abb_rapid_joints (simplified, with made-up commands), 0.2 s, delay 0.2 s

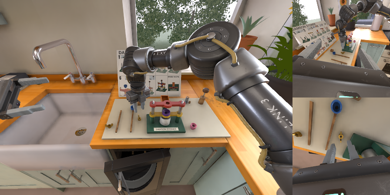R joints 116 -11 -120 70 -65 36 -41, 559 35 104, 0 0 -100, 55 -83 0, 34. L joints 19 61 32 122 -64 37 -111, 426 343 306, 40 -91 -7, -89 -37 -28, 110. Torso joints 848. Base. Camera 137 1 510, 79 -1 -62, -1 -100 0
T_ROB_R: MoveAbsJ [116.3,-11.3,-119.5,70.0,-65.1,35.8,-40.9], v10, fine, tool0;
T_ROB_R: g_MoveTo 33.8;
T_ROB_L: MoveAbsJ [18.9,60.7,31.6,121.9,-63.7,37.3,-111.0], v10, fine, tool0;
T_ROB_L: g_MoveTo 110.0;
Set_torso [847.7];
Set_base [0.0,0.0,0.0];

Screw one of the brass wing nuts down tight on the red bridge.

T_ROB_R: MoveAbsJ [111.7,-12.1,-120.8,69.6,-63.4,31.9,-39.8], v100, fine, tool0;
T_ROB_L: MoveAbsJ [18.8,60.6,31.7,121.9,-63.8,37.4,-111.0], v10, fine, tool0;
Set_base [0.1,0.0,0.0];
